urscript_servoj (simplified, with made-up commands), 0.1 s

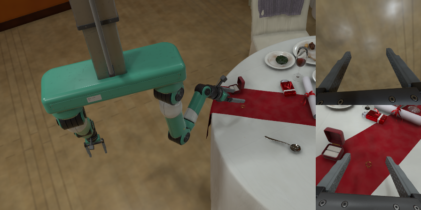R joints 49 -1 122 155 71 26, 206 -583 843, 18 -80 -57, -98 -21 0, 80. L joints 2 27 26 0 -53 -2, 337 211 527, 0 0 -100, 0 100 0, 80. Torso joints 196. Base. Camera -1073 -26 2195, 71 -8 -70, -23 -97 -12
right: servoj([0.8562, -0.0100, 2.1257, 2.7127, 1.2434, 0.4467])
right: rq_move(0)
left: servoj([0.0334, 0.4743, 0.4583, -0.0003, -0.9321, -0.0330])
left: rq_move(0)
set_torso([0.196])
set_base([0.000, 0.000, 0.0000])

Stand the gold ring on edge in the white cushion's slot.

right: servoj([0.8622, -0.0186, 2.0409, 2.6884, 1.1632, 0.4992])
right: rq_move(128)
left: servoj([0.0335, 0.4757, 0.4535, -0.0003, -0.9291, -0.0331])
set_base([0.000, 0.000, -0.0002])
